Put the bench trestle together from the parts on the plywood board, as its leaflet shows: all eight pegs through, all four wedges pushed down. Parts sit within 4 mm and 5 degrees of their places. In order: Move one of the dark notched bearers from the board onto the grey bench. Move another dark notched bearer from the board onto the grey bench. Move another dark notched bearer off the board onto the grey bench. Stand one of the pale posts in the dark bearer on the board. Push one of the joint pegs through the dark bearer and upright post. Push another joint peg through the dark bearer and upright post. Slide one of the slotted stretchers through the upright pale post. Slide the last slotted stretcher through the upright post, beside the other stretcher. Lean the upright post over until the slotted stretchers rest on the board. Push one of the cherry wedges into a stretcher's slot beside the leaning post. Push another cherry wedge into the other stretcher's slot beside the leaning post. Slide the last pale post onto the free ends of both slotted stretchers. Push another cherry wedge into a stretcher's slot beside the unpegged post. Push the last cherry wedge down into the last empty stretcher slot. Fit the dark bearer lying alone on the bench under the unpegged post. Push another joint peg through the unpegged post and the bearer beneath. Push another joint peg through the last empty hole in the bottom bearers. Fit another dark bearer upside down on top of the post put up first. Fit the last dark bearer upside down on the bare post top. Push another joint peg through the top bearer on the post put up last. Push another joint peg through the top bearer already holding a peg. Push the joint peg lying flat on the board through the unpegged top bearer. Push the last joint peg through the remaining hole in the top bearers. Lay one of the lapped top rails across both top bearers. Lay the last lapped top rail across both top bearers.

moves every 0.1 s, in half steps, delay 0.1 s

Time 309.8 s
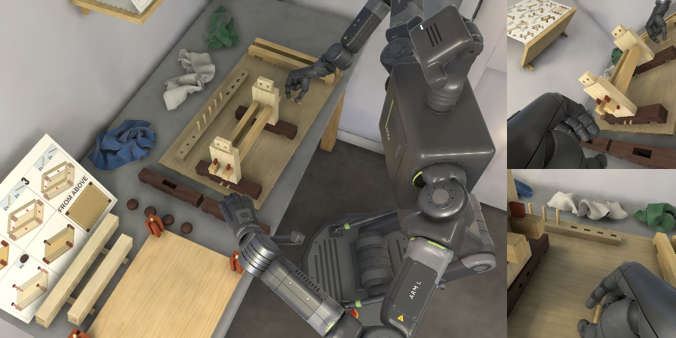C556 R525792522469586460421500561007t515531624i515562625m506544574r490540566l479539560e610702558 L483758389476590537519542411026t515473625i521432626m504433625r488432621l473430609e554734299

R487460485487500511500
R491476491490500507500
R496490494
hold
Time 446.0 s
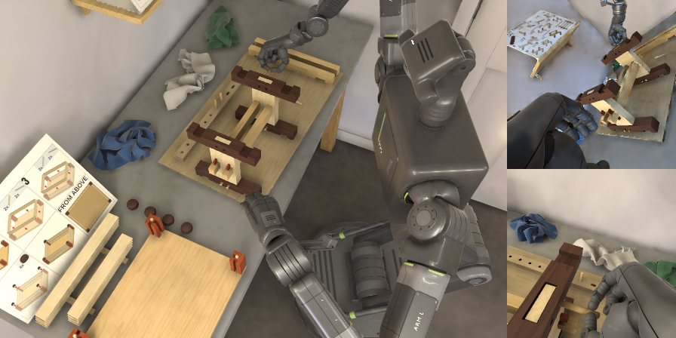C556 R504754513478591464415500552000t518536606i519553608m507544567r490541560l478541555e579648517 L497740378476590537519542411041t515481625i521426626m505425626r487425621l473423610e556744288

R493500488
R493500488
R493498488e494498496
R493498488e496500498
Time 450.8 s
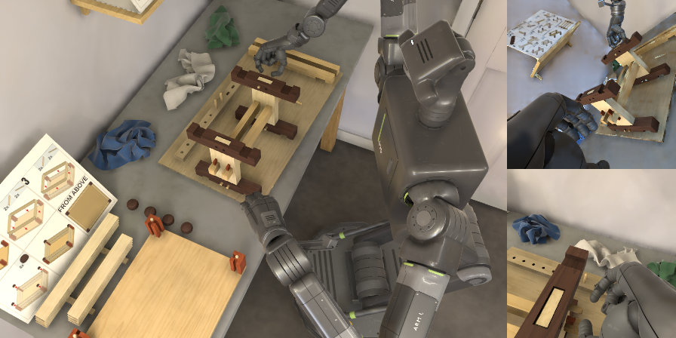C556 R503753511478591464415500552030t518518620i515582624m507544574r490540566l479539559e581648518 L497740378476590537519542411041t515481625i521426626m505425626r487425621l473423610e556744288

Rt498477500
Rt497488498i500507498
hold
hold
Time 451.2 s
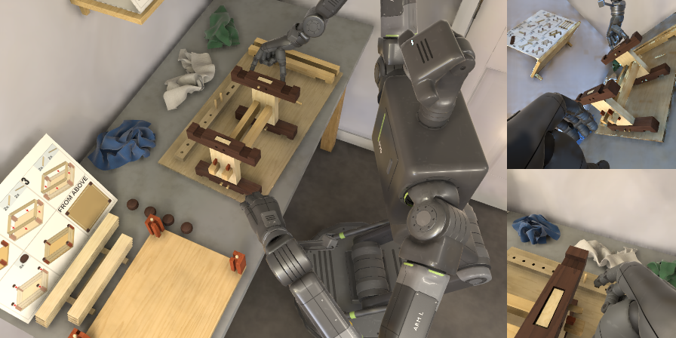C556 R503753511478591464415500552069t516490624i515603624m507544574r490540566l479539559e581648518 L497740378476590537519542411041t515481625i521426626m505425626r487425621l473423610e556744288

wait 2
R502488504
R505474510
R511450517
R516434525
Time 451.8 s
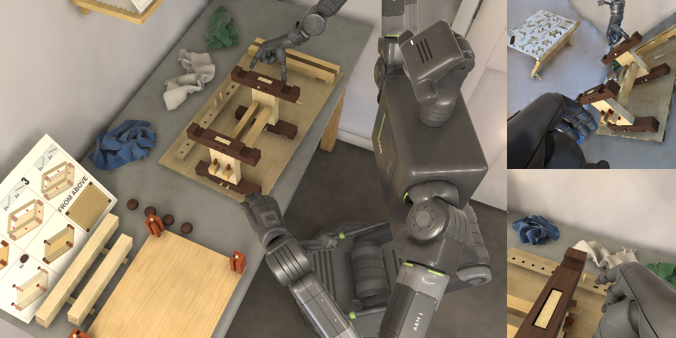C556 R504750512478591464415500552071t515488623i515606624m507544574r490540566l479539559e587647517 L497740378476590537519542411041t515481625i521426626m505425626r487425621l473423610e556744288

R518424529
R518426529e592516504
R514442523
R509462517
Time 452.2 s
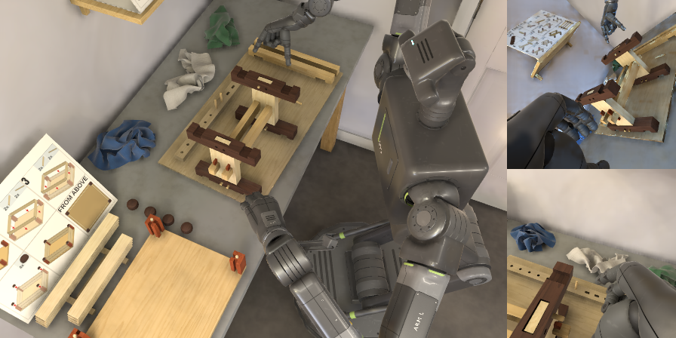C556 R507738516478591464414500552071t515488623i515606624m507544574r490540566l479539559e600648516 L497740377476590537519542411041t515481625i521426626m505425626r487425621l473423610e556744288

R503482508
hold
hold
hold
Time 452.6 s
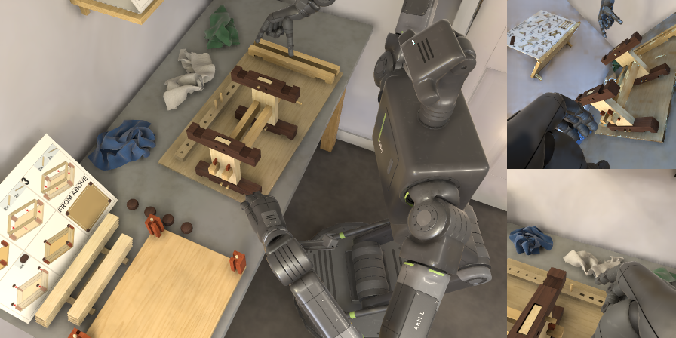C556 R508733519478591464415500552071t515488623i515606624m507544574r490540566l479539559e607650517 L497740378476590537519542411041t515481625i521426626m505425626r487425621l473423610e556744288

hold
R498498500500498500500
R496496500502494502500
R490494503504486506500
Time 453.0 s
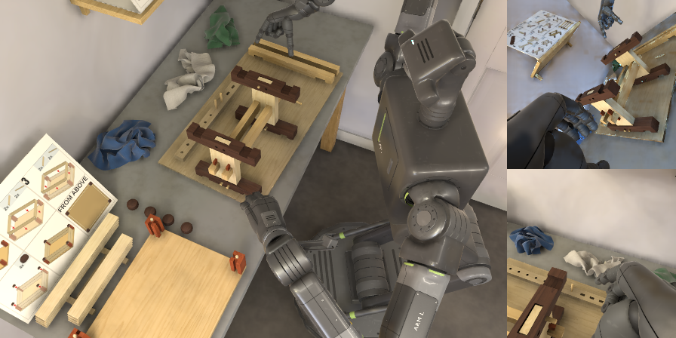C556 R508733519479591464414500551071t515488623i515606624m507544574r490540566l479539559e607651518 L497740378475590537519542411041t515481625i521426626m505425626r487425621l473423610e556744288

R484490503509476507500e515538537
R478486505513466511500e515552549
R472482504517458517500e514564555
R466480502521452521500e512580563
